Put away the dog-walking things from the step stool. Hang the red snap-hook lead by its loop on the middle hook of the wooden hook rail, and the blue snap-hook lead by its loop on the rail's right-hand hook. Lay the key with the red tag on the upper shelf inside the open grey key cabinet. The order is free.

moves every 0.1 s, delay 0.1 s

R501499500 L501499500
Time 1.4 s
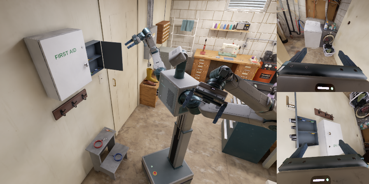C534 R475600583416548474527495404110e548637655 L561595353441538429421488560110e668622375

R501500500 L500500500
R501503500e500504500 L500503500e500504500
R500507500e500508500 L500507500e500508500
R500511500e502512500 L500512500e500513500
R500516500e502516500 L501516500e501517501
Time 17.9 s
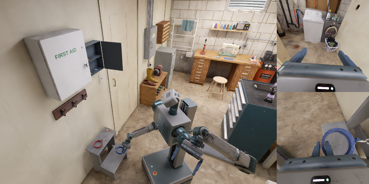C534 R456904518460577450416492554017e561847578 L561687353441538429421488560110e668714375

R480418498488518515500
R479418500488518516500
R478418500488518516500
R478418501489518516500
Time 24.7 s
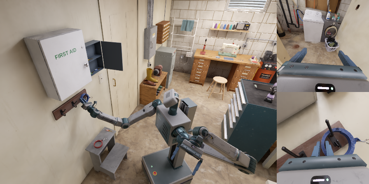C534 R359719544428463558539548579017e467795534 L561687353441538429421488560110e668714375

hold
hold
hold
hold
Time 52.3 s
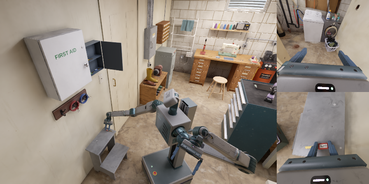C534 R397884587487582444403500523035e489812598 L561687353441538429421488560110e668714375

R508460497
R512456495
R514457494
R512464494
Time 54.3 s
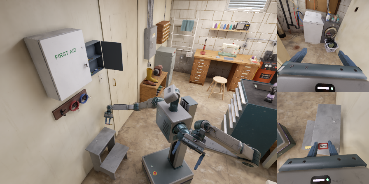C534 R402851585487582444403500523035e500800611 L561673353441538429421488560110e669699378

Le495496490
L501497500
hold
hold
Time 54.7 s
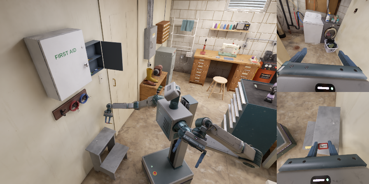C534 R403847585487582444403500523035e500795610 L561669353441538429421488560110e668697375

hold
hold
R500490498499503502500
R499480496498506505500
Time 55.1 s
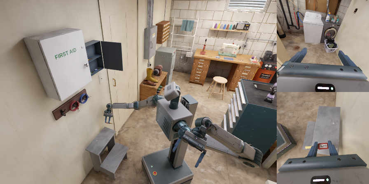C534 R403847585487582444403500523035e500795610 L561669353441538429421488560110e668696375

R498467493497511508500
R498456491496515511500
R498446489494518513500
R498440488494520514500
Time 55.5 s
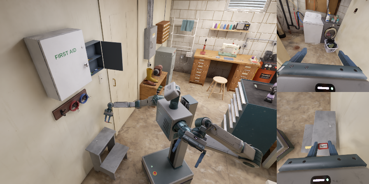C534 R402839583476580444406494532035e505794617 L561669353441538429421488560110e668696375

R499436488493521514500
R499435488493521514500
R499433488493521514500
R499431489493521515500
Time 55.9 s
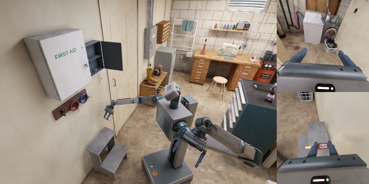C534 R401820580452571448417483553035e515785631 L561669353441538429421488560110e668696375

R499429490493521515500
R500428491493521514500
R501426492493521514500 L502499500
R502424492493522513500
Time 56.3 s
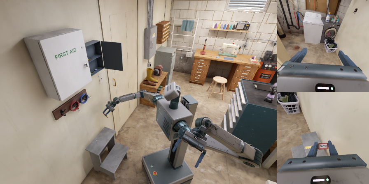C534 R400799577431558458435476572035e518768642 L561669353441538429421488560110e668696375

R502422493493522513500
R502420495493522513500
R502419497493522513500
R502417500494522513500
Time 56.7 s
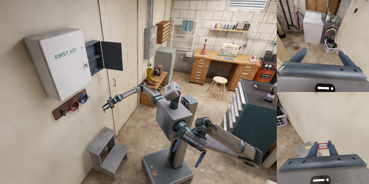C534 R400776575415546473458473587035e516747648 L561669353441538429421488560110e668696375

R503418502494522512500
R504418504494522511500
R504419505494522510500
R505419505494521509500
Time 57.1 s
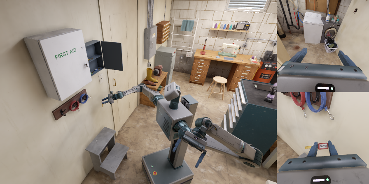C534 R401750576406533491483475595035e512752645 L561669353441538429421488560110e668696375

R505420505494520508500
R506420506495519507500
R506420507495518506500
R507420508495518506500
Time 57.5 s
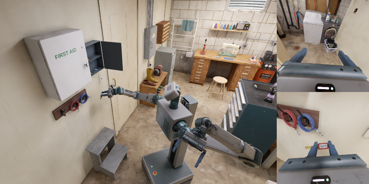C534 R402725578404524511506481598035e496771627 L561669353441538429421488560110e668696375

R507421509495517505500
R507421510495517504500
R507422511495516503500
R508422512495515502500
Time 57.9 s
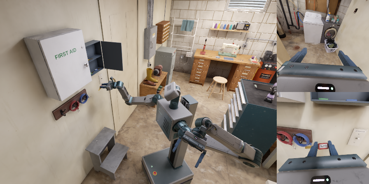C534 R404701581406519528526487596035e474770602 L561669353441538429421488560110e668696375

R508422513496514501500
R508422515496514501500
R508423516496513500500
R508423516495512499500
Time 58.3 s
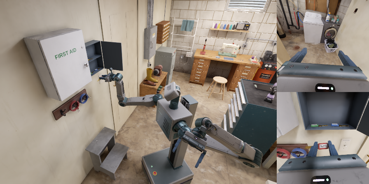C534 R406677586411519542541493591035e459754580 L561669353441538429421488560110e668696375

R508423517495511499500
R509424519495511498500
R509424520496510498500
R509426521496510497500
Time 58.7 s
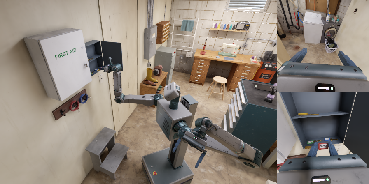C534 R408653591418523552553498585035e454730565 L561669353441538429421488560110e668696375

R509431521496509497500
R508438519496507498500
R507450515497506498500
R505463512498504499500
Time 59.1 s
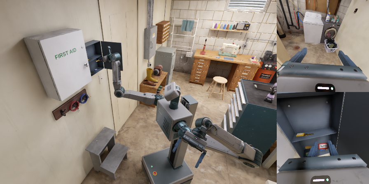C534 R410631597425529559561500579035e456705558 L561669353441538429421488560110e668696375

R503478508
hold
R501495503
hold
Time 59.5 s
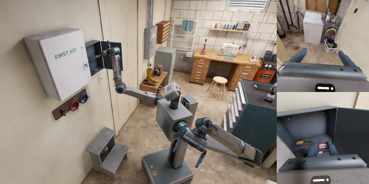C534 R411622600427531561564500577035e460694557 L561669353441538429421488560110e668696375

hold
R502499501
hold
hold
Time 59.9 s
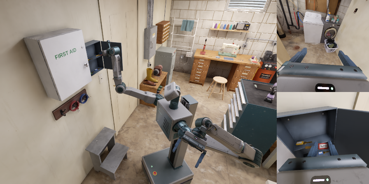C534 R411622600427531561564500577035e460694557 L561669353441538429421488560110e668696375

hold
R501500502
R502500502
hold
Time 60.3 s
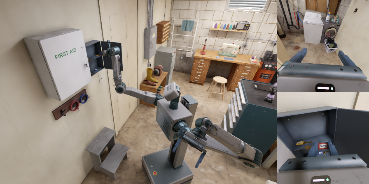C534 R411622600427531561564500577035e460694557 L561669353441538429421488560110e668696375

hold
hold
R495502506498502498500
R488504511495504495500
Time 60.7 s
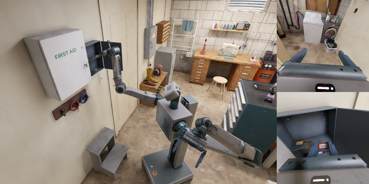C534 R412622601427531561564500577035e460694557 L561669353441538429421488560110e668696375

R480508518492506492500
R474510522490508491500
R470512525489509490500
R468512526489509489500
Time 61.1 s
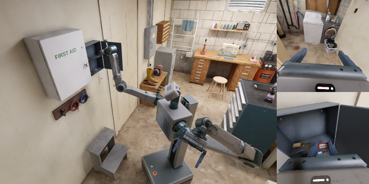C534 R406624605433540563568501573035e462689559 L561669353441538429421488560110e668696375

R468511524490507490500
R471511520492505492500
R478512514494503495500
R485513509
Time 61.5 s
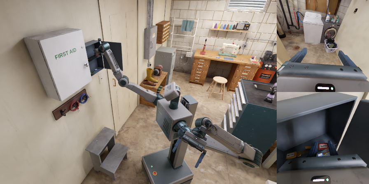C534 R396628612444554563575500566035e468677563 L561669353441538429421488560110e668696375

R492510505
R496506503
hold
R501500501
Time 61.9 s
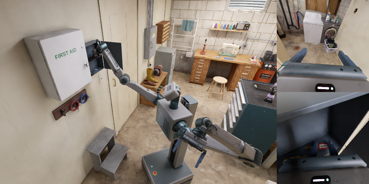C534 R391632614446557562576501565035e470674565 L561669353441538429421488560110e668696375

hold
hold
R501500501500500499511
hold
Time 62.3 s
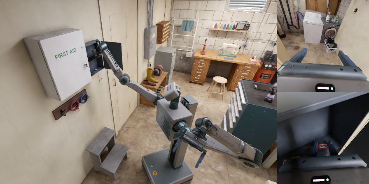C534 R391632614446557562576500565035e470675565 L561669353441538429421488560110e668696375

hold
hold
hold
hold
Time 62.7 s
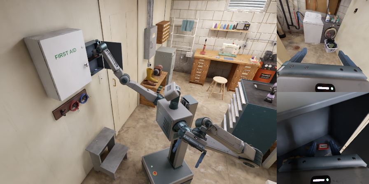C534 R391632614446557562576500565046e470674565 L561669353441538429421488560110e668696375

R503497500
R507492499
R513486497500499501500
R524483491502499503500
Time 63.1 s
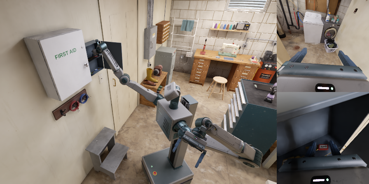C534 R392631614447557562576500565046e470674565 L561669353441538429421488560110e668696375

R534483485505498505500
R537487479508495509500
R536490475511492511500
R537492471513490512500
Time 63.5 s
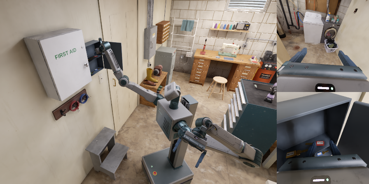C534 R400626610442552563574501567046e467679562 L561669353441538429421488560110e668696375

R538491469513490512500
R539489469510492510500
R537488470507495507500
R531489476504497504500
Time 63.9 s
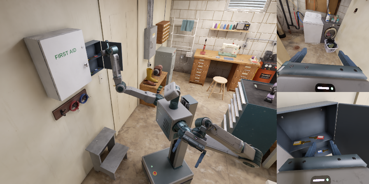C534 R411624601430536562566501575046e460693557 L561669353441538429421488560110e668696375

R523491482
R514494490
hold
hold
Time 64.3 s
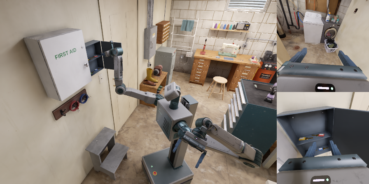C534 R419621594427531561564500577046e460693552 L561669353441538429421488560110e668696375

hold
hold
hold
hold
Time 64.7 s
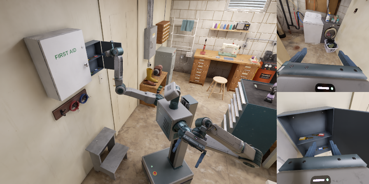C534 R420621594427531561564500577046e460693551 L561669353441538429421488560110e668696375

hold
hold
hold
hold
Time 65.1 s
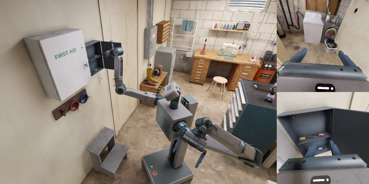C534 R420621593427531561564500577046e460693551 L561669353441538429421488560110e668696375

hold
hold
hold
hold
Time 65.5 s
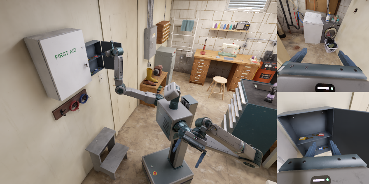C534 R420621593427531561564500577046e460693551 L561669353441538429421488560110e668696375

hold
hold
hold
hold
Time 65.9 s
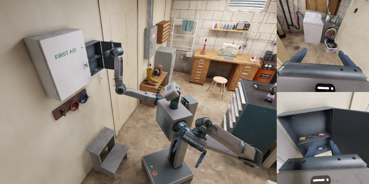C534 R420621594427531561564500577046e460693551 L561669353441538429421488560110e668696375

done
